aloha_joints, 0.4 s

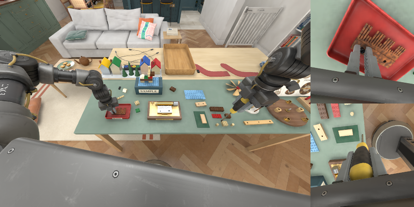R joints 131 42 -125 127 -68 20 -118, 432 -300 296, 0 0 -100, -96 -29 0, 29. L joints 89 50 -123 106 -57 -9 -6, 449 372 31, 0 0 -100, 51 -86 0, 10. Torso joints 782. Base. Head 10 54. Camera 122 13 668, 57 10 -81, 17 -98 0
[1.551, 0.866, -2.147, 1.844, -0.998, -0.161, -0.104, 0.09, 2.281, 0.738, -2.181, 2.212, -1.188, 0.347, -2.052, 0.26, 0.782, 0.000, 0.000, 0.000, 0.175, 0.950]

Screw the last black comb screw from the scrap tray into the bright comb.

[1.568, 0.874, -2.143, 1.864, -1.015, -0.156, -0.093, 0.00, 2.282, 0.739, -2.181, 2.213, -1.188, 0.347, -2.052, 0.00, 0.782, 0.000, 0.000, 0.000, 0.172, 0.949]
